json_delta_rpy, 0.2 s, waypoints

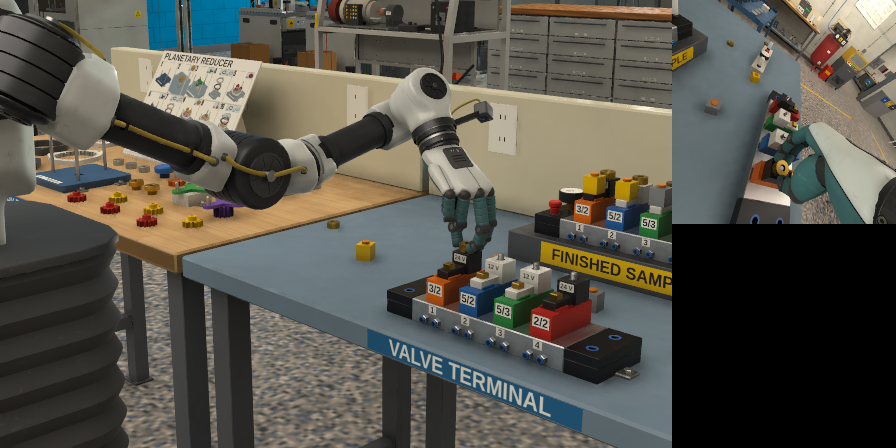R 601 -330 112, 0 0 -100, -24 -97 0, 14, tips 7 32 123, 25 59 125, 6 64 125, -10 42 56, -22 41 51. Base. Camera -465 -1200 513, 65 71 -26, 73 -68 -1

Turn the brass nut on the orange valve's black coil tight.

{"arm": {"position": {"x": -1.4, "y": -1.5, "z": 2.0}, "rotation": {"roll": 0.0, "pitch": 0.0, "yaw": -13.5}, "grip": 0.00, "thumb": {"thumb_x": 15.5, "thumb_y": 17.8, "thumb_z": -4.9}, "index": {"index_x": -2.3, "index_y": -6.0, "index_z": -2.0}, "middle": {"middle_x": 0.0, "middle_y": -10.0, "middle_z": -4.0}, "ring": {"ring_x": 0.0, "ring_y": 0.8, "ring_z": -0.5}, "little": {"little_x": 0.4, "little_y": -0.1, "little_z": -0.4}}, "base": {"forward": -0.1, "left": 0.0, "turn_left": 0.0}}
